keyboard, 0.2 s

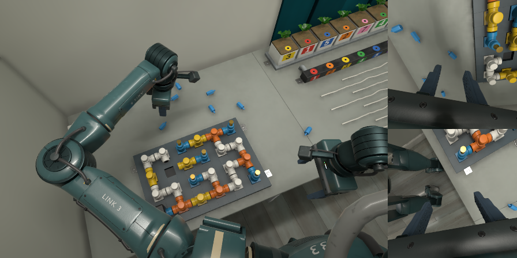R 248 633 161, -21 98 -1, -8 -1 100, 80. L -134 651 399, -15 99 1, -5 0 -100, 42. Base. Camera 798, -6 90 44, 100 6 0

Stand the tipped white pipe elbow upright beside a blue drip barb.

L> a47 f10 w1 q4 j3
